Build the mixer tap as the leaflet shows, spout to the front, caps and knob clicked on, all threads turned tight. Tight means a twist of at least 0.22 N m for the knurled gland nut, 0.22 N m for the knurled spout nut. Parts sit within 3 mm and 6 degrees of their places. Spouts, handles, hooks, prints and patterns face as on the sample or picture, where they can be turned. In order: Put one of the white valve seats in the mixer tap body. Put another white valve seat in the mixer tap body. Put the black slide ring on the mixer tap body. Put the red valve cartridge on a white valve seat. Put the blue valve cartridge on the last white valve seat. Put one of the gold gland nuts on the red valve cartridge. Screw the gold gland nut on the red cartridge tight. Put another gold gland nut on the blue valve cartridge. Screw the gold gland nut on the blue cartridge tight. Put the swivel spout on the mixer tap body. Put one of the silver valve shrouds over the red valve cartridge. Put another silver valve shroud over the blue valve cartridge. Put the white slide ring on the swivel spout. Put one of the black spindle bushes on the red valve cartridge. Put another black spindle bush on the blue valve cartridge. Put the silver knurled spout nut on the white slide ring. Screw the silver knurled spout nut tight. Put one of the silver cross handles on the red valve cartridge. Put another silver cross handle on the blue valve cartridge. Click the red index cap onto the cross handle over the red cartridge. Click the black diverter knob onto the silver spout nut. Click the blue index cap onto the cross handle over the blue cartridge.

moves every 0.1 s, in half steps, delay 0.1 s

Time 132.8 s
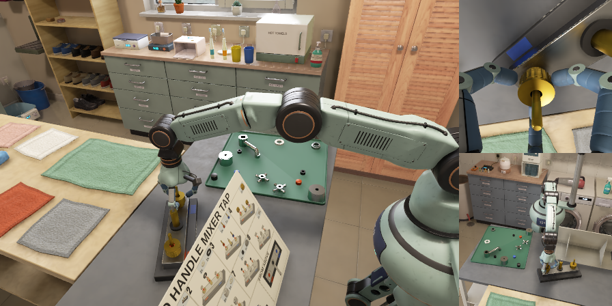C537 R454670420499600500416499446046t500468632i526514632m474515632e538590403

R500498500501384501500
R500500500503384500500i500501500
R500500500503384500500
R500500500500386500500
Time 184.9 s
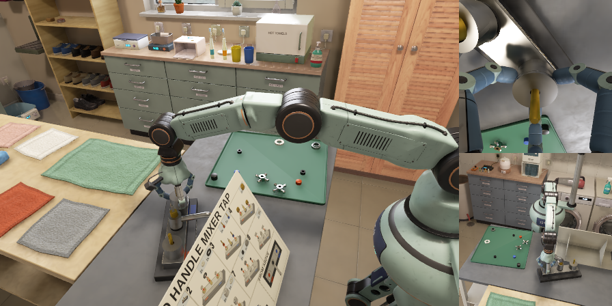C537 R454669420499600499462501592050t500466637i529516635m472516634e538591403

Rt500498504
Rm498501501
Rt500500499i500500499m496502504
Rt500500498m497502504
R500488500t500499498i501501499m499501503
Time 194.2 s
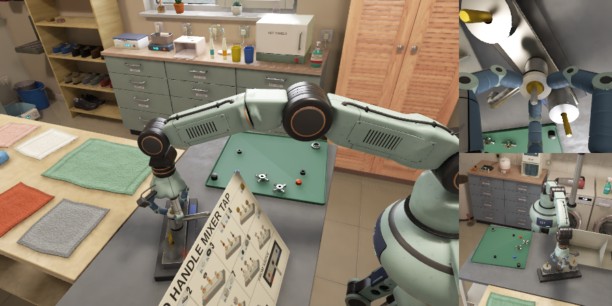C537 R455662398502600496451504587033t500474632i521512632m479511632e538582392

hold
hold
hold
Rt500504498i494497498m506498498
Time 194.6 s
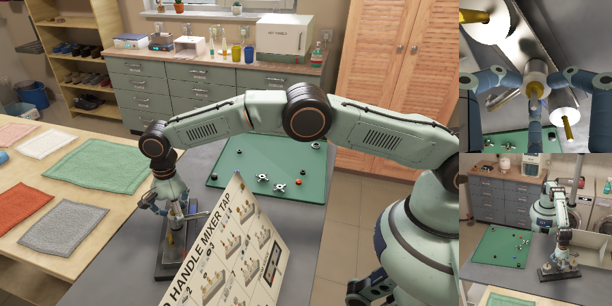C537 R455663398502600496451504587033t500474632i521512632m479511631e538583392

Rt500499500i499500500m501500500
Rt500498500i502501500m498501500
Rt500496500i504502500m496502500
Rt500496500
hold
Rt500499500i502501500m498502500
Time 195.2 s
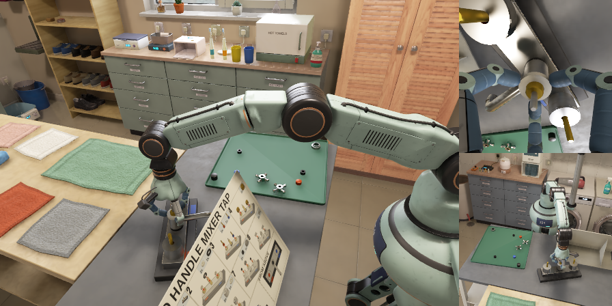C537 R455663398502600496451504587042t500470632i525514632m475513632e538583392

Ri501501500
R500488500
R499468501m499501501
R506452517500502500500
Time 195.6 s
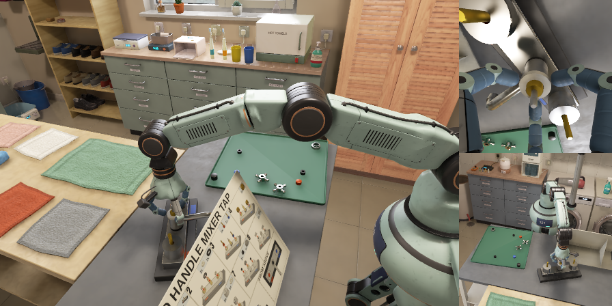C537 R455661398502600496451504587044t500469632i526514632m474515632e538582392

R520446543500508500500i501501501
R533452573501512499500
R543472598501514499500
R548494611501516499500
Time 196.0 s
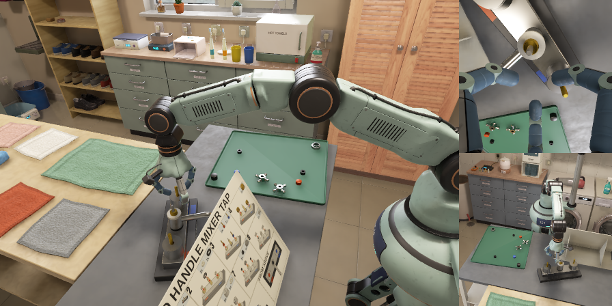C537 R460651409502600497457504590045t500469632i526515633m473515633e542574397

R551504614501518499500
R552512612503518500500
R551518614501520501500
R549522612501520501500
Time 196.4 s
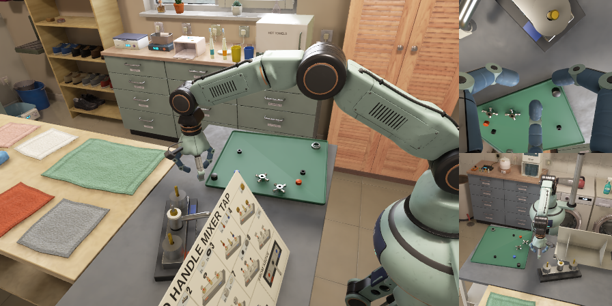C537 R473653437501600497471503596045t500469632i526515633m473515633e550565411

R549524612503520500500
R549526609501520499500
R549530609501522499500
R549532609503522500500
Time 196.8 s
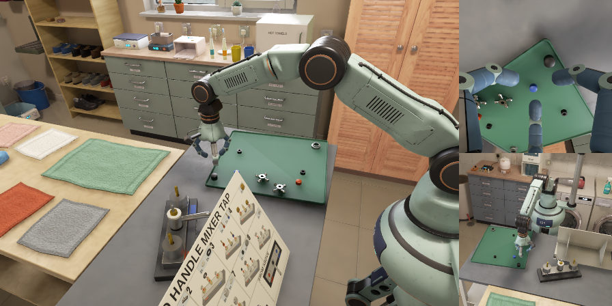C537 R485659462501600498487502599045t500469632i526515633m473515633e555567423

R549534607503520500500
R549534607503518500500
R549538609503518500500
R546540601503518500500
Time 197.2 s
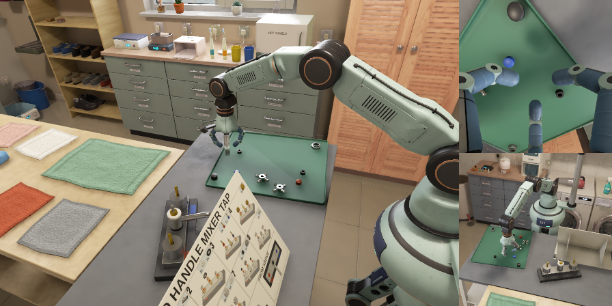C537 R496667485501600499502501600045t500469632i526515633m473515633e559574435

R541540591501516501500
R532534572501514501500
R522528550503514500500
R511518526503510500500
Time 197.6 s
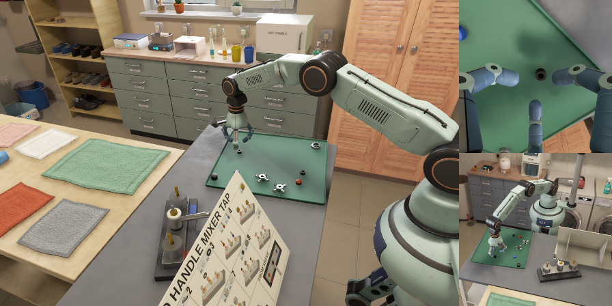C537 R503674501500600499513501599045t500469632i526515633m473515633e561583444

hold
hold
hold
R500500500
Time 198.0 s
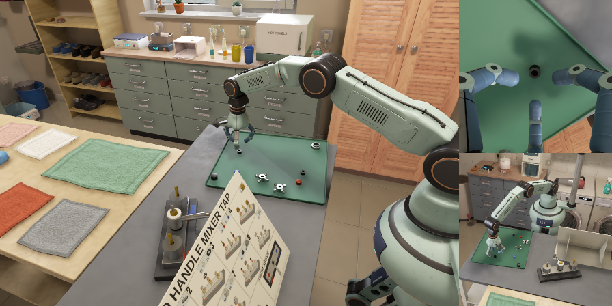C537 R504675503500600500515500599045t500469632i526515633m473515633e562584445

R500506500t500510501i495497500m505498500
R500514500
R501522499t500505500m505497500
R503526500t500503500i495497500m504497500
R503528500m504497500
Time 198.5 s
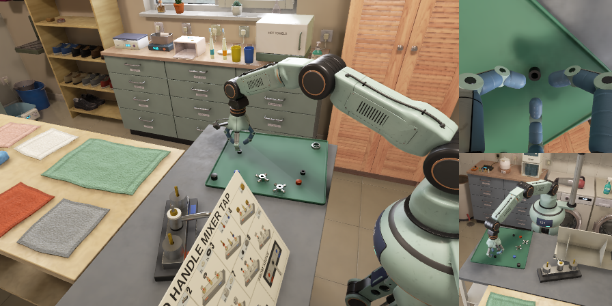C537 R504679503500600500515500599033t500478633i522513633m478513633e561586445

R500530500t500501499i496498498m504498498
R500526500t500501500i498499500m502499500
R500520500t500503498i494496497m506497497
R500512500t500499500i500500501m500500501
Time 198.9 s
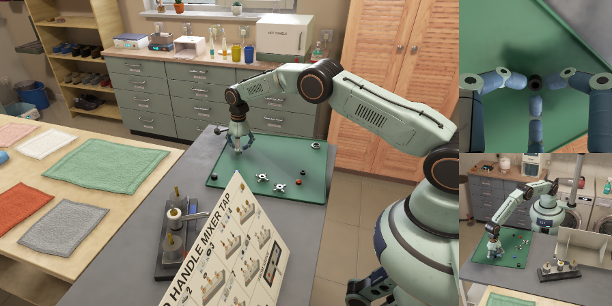C537 R504685503500600500515500599025t500479633i518510632m482510632e561589446

R500506500t500499501
Rt500499501
Ri501501500
hold
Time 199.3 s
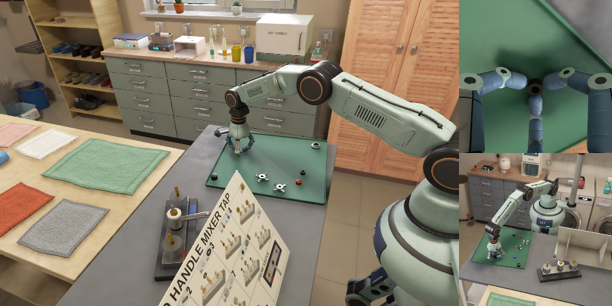C537 R504686503500600500515500599025t500480633i518510633m482510633e560590446

Rt500506500i495497500m504497500
Ri496497500
Ri496497500m505497500
Rt500504500i495497500m505498500
Rt500501499i497498498m503498498
Rt500506495i491495493m509495493
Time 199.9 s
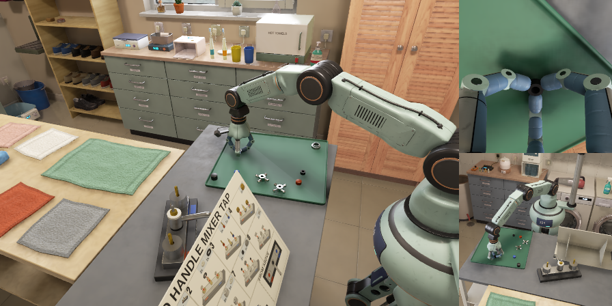C537 R504686503500600500515500599015t500485633i514508634m486508634e560589446

Rt500510492i486492488m514492488
Rt500511492i485492488m515492488
R498492496i486492489
R495476487
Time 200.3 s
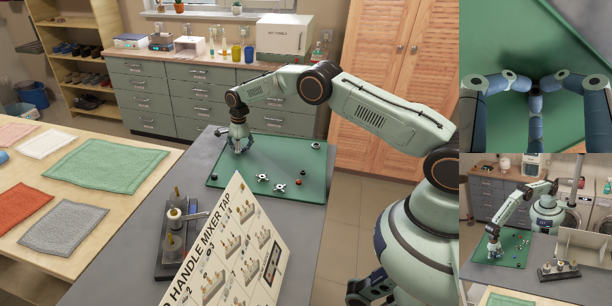C537 R504686503500600500515500599013t500486632i513507632m487508632e560589446

R485460462500496500500m514491489
R474456430500490500500
R464454405500486500500
R462456393499484499500
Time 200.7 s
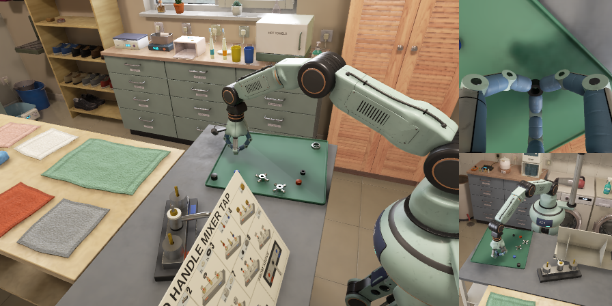C537 R500677492500600501510500599013t500486632i513507632m487508632e559577438

R459456387499482499500
R459458387500482500500
R459460387500480500500
R458462386499480499500
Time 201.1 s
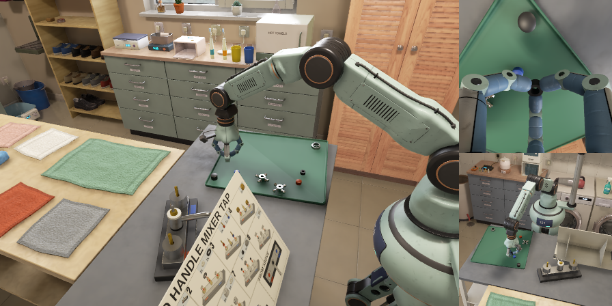C537 R491668467500600501496499600013t500486632i513507632m487508632e556566424

R458464386497480500500
R459466387497478500500
R459466384499478499500
R459468384500478500500
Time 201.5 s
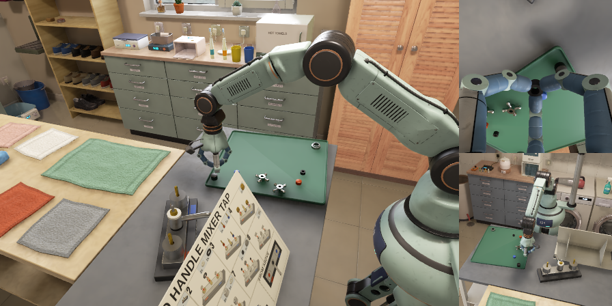C537 R482661445500600500482500598013t500486632i513507632m487508632e554562414

R459470387500478500500
R459470387499478501500
R458470386497478500500
R457472383499480499500
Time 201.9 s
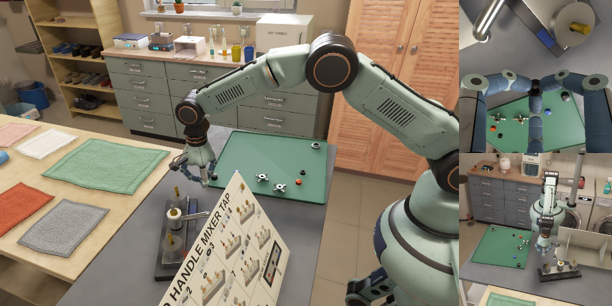C537 R472653417500600501464499593013t500486632i513507632m487508632e550560399

R457476383500480500500
R457480383499480501500
R461484389499482501500
R464492397500484500500
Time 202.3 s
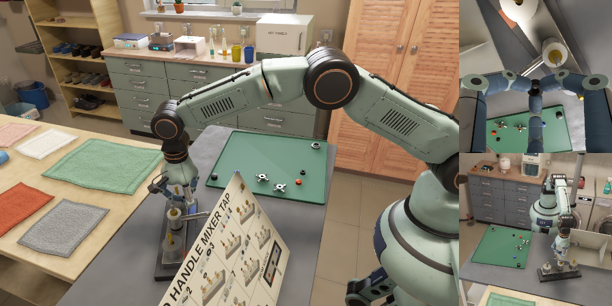C537 R463648395500600501452499588013t500486632i513507632m487508632e547564390

R469502418499484499500
R479512446497486500500
R490514472499490501500
R497506492
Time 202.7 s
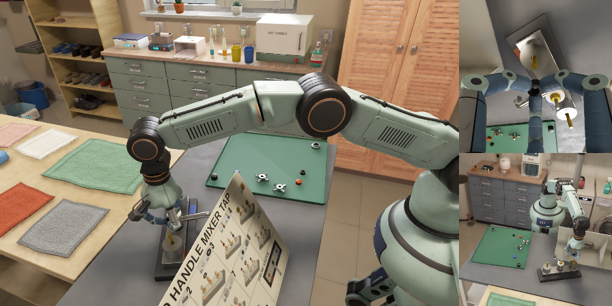C537 R456649376500600500441500581013t500486632i513507632m487508632e542574380

hold
Rm513490489
hold
R500506500
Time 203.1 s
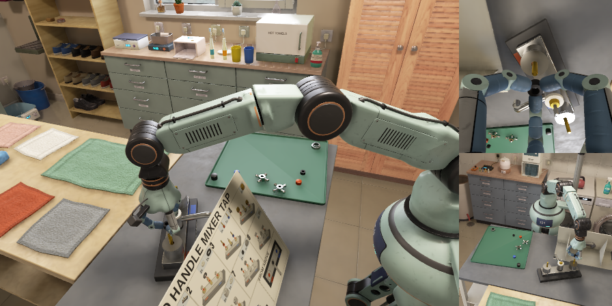C537 R456649375500600500440500580013t500486632i513507632m487507632e542574380

R500518500
R500526500
R500526500
R500528500
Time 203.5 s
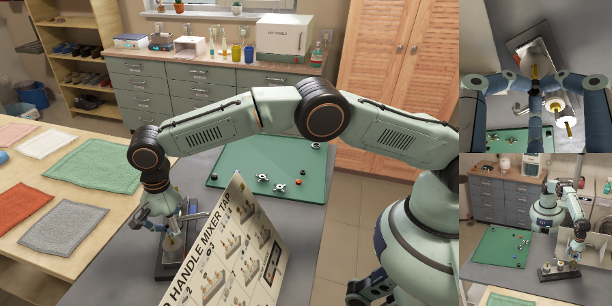C537 R456653375500600500440500580013t500486632i512507632m487507632e541575380

R500532500
R500538500500500497500
R500544500
R501542501500500500500
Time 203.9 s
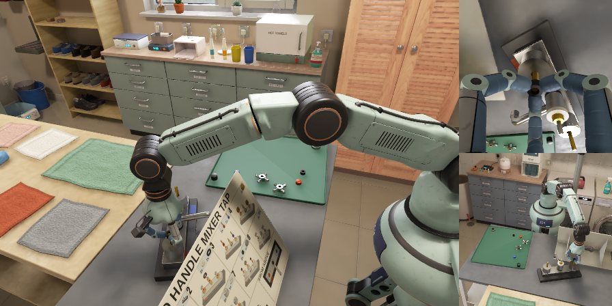C537 R456660375501600500440501580013t500486632i512507631m487507632e539579380

R501532501
R501520501
hold
hold
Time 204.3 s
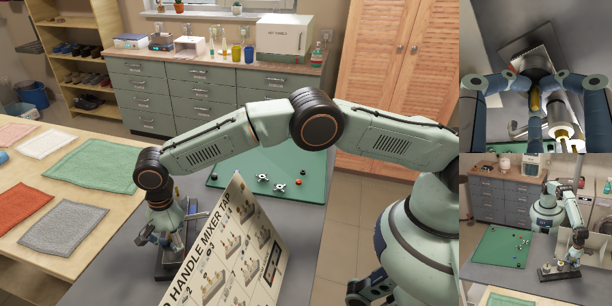C537 R456665375500600500440500580013t500486632i512507631m487507632e539580380

Rt500508495i490493493m511493492
Rt500503499i496498498m504497498
Rt500499500i501500500m499500500
Rt500497500i503502500m497502500
Rt500496500i503502500m496502500
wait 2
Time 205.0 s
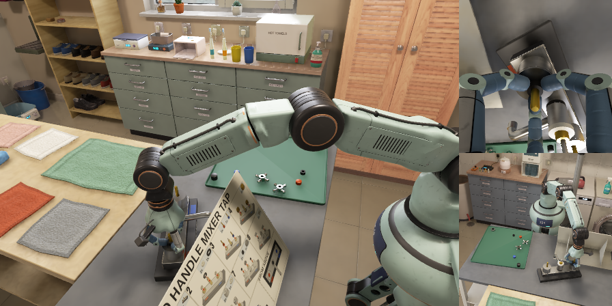C537 R456666375501600500440500580019t500483631i515508631m485508631e539580380

Rt500498501i502501501m498501501
R500498500m498501501
R500480500t500498501i502501501
R500458500
R500436500
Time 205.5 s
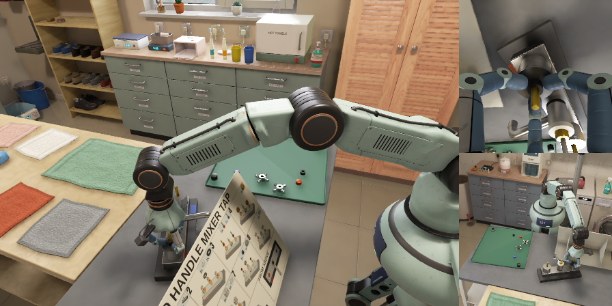C537 R456663375501600500440500580023t500480632i517509632m482509632e540578380

R502428504
R514446521500502500500
R529474542500506500500i501501501m500501501
R549494568500508500500
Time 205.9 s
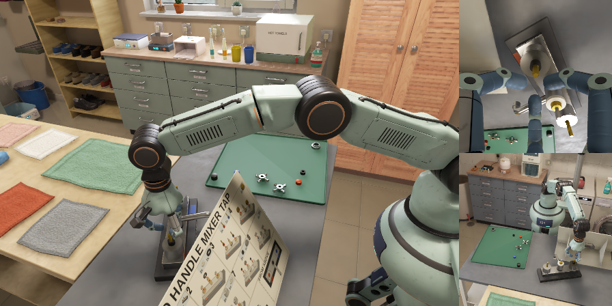C537 R458651378500600500441500581024t500480632i517510632m482509632e544569383

R565504586500510500500
R575510595501514499500
R577514594501514499500
R579518591500514500500
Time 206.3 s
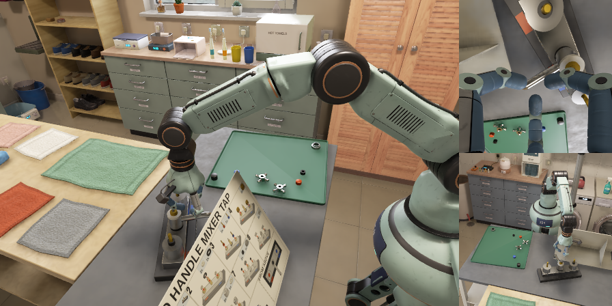C537 R473652397500600500448500586025t500480632i518510633m482510633e554555392

R579518588500514500500
R584518587501516499500
R585520585501518499500
R586520584501518499500
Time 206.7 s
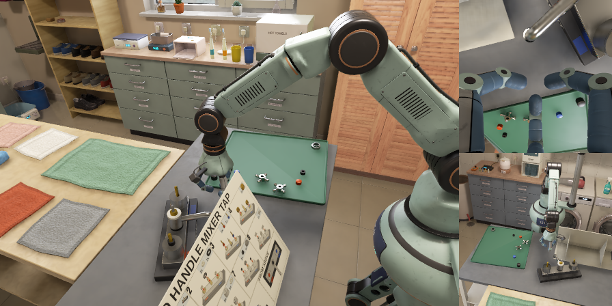C537 R492656416500600500459500591025t500480632i518510633m482510633e564546401

R587520579501516499500
R590522576501516499500
R593524576500518500500
R594524575500518500500
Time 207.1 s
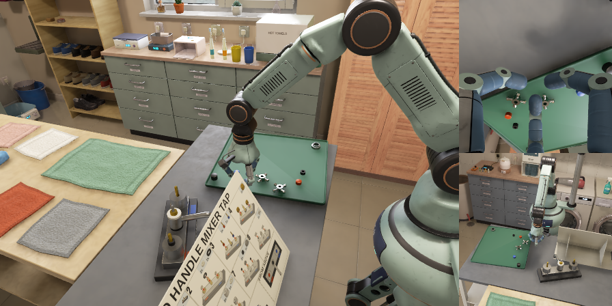C537 R512661433500600500471500596025t500480632i518510633m482510633e572541408

R594524572501516499500
R597524569501516499500
R597526566501516499500
R601526564501516499500
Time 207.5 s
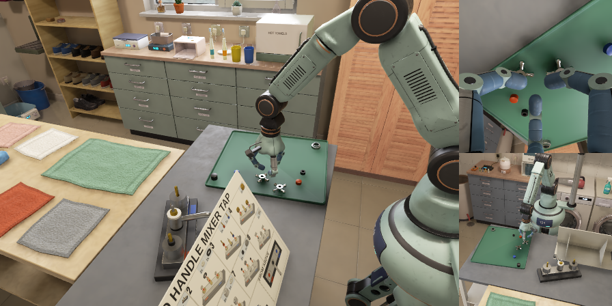C537 R533666449500600500484500599025t500480632i518510633m482510633e580538416

R599528560501514499500
R595528553501514499500
R583526546501512499500
R560522532501510499500
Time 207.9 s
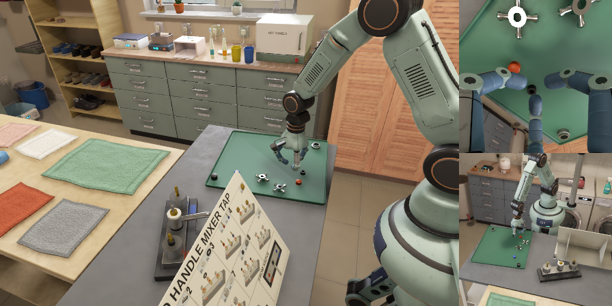C537 R555673461500600500495500600025t500480632i518510633m482510633e586539424

R536518519501510499500
R519512509
hold
hold
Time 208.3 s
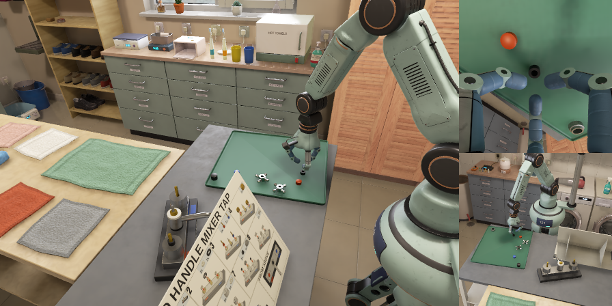C537 R562676465500600500500500600025t500480632i518510633m482510633e587540427

hold
R500514500
R500528500
R500538500
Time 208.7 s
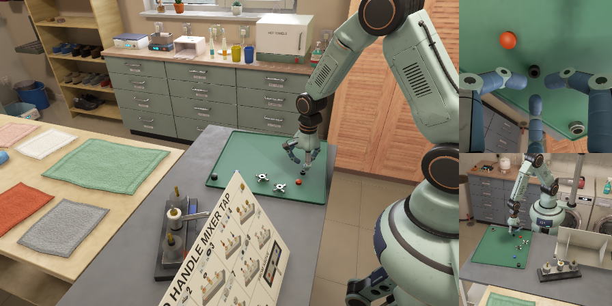C537 R562678465500600500500500600025t500480632i518510633m482510633e586541429

R501542499
R501534499
R500522500
hold
